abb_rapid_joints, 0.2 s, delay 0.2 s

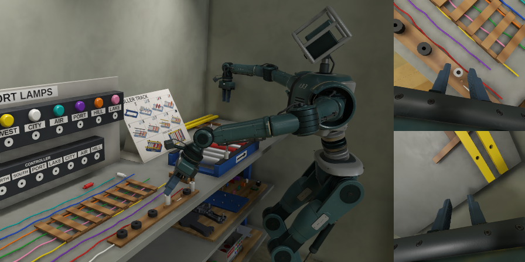R joints 111 66 -121 36 -76 90 -71, 429 -682 971, 0 0 -100, 63 -78 0, 30. L joints 93 63 -109 68 -89 45 11, 608 502 885, 52 4 -85, 7 -100 0, 34. Torso joints 356. Base. Camera 449 1520 1365, 7 -96 -27, -100 -8 4
T_ROB_R: MoveAbsJ [111.4,66.0,-121.2,35.9,-75.5,90.2,-71.2], vmax, fine, tool0;
T_ROB_R: g_MoveTo 30.4;
T_ROB_L: MoveAbsJ [93.1,63.1,-108.7,68.5,-88.8,44.7,11.3], vmax, fine, tool0;
T_ROB_L: g_MoveTo 33.7;
Set_torso [355.9];
Set_base [0.0,0.0,0.0];

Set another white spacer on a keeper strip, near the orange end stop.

T_ROB_L: MoveAbsJ [88.8,61.7,-109.0,66.8,-88.8,40.4,11.5], vmax, fine, tool0;
Set_base [0.1,0.1,0.0];
